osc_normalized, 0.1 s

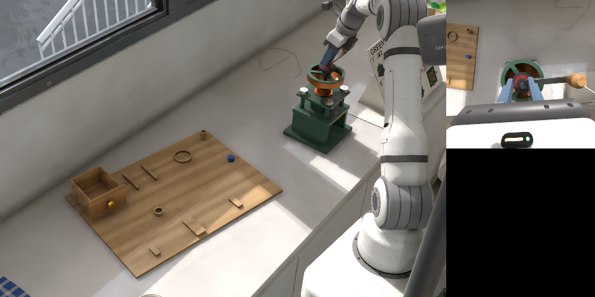R 560 -432 289, 33 4 -94, 9 -100 -1, 31. Base. Camera -281 953 1233, 52 -57 -64, -73 -69 2

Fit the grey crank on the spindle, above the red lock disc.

[-0.030, 0.005, 0.095, 0.000, 0.000, 0.000, 0.43, 0.000, 0.000, 0.000]
